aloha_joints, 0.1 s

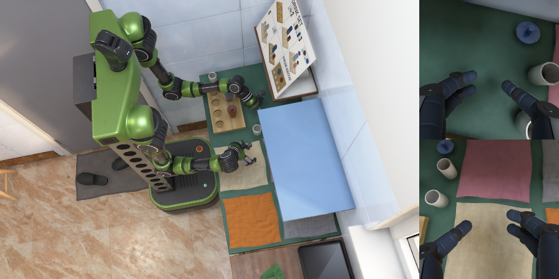R joints 17 -11 130 51 -104 72, 459 -218 158, 52 8 -85, 15 -99 0, 50, tips 0 -34 145, 12 33 147, -12 33 147. L joints -16 3 104 28 -66 100, 587 58 91, 52 7 -85, 13 -99 0, 35, tips 0 27 146, 12 -25 147, -12 -26 146. Torso joints 609. Base. Camera 382 -832 1825, -6 40 -91, 98 -16 -13
[-0.278, 0.049, 1.816, 0.487, -1.147, 1.742, 0.28, 0.000, 0.027, 0.146, 0.012, -0.025, 0.147, -0.012, -0.026, 0.146, 0.303, -0.190, 2.266, 0.893, -1.813, 1.257, 0.40, 0.000, -0.034, 0.145, 0.012, 0.033, 0.147, -0.012, 0.033, 0.147, 0.609, 0.000, 0.000, 0.000]

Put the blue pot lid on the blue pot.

[-0.280, 0.171, 1.578, 0.537, -1.021, 1.615, 0.28, 0.000, 0.026, 0.146, 0.012, -0.025, 0.147, -0.012, -0.026, 0.146, 0.304, -0.191, 2.266, 0.894, -1.813, 1.257, 0.40, 0.000, -0.034, 0.145, 0.012, 0.034, 0.146, -0.012, 0.034, 0.146, 0.609, 0.000, 0.000, 0.000]
